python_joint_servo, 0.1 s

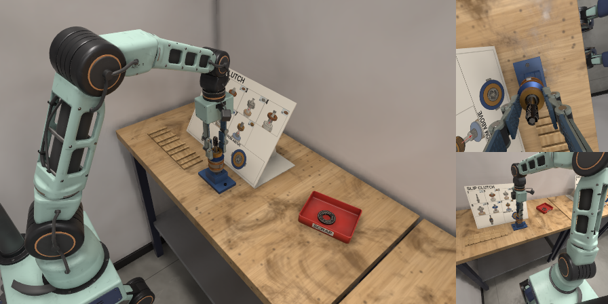R joints 15 20 31 97 -11 66 -73, 499 82 131, 0 0 -100, -100 -4 0, 39. Torso joints 278. Base. Camera 63 -564 722, 47 63 -61, 80 -60 0
arm.servo_j([0.260, 0.353, 0.542, 1.686, -0.194, 1.158, -1.282])
arm.gripper.move(0.039)
torso.move(0.278)
base.move(0.000, 0.000, 0.000)

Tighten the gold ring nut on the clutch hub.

arm.servo_j([0.190, 0.340, 0.450, 1.683, -0.157, 1.155, -0.835])
arm.gripper.move(0.022)
base.move(0.000, 0.000, -0.001)
